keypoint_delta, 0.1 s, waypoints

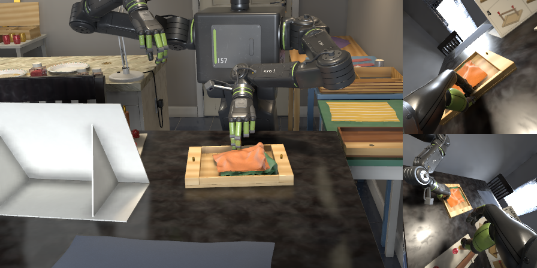R -147 296 1436, 0 100 0, 55 0 -84, 40, tips 15 20 124, 24 74 125, 6 75 125, -10 40 66, -21 39 60. L 77 541 1337, -2 98 -22, 13 22 97, 2, tips 15 -40 124, 21 -58 127, 7 -57 126, -10 -43 55, -22 -42 51. Base. Camera 1482, -2 35 94, 100 4 0

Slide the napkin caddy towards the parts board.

R499500501498500502504500495t500500500i500500500r500500500l500500500 L500499500502505519497496482t500511500i500491499m500491499r500501504l500503504 B500500500
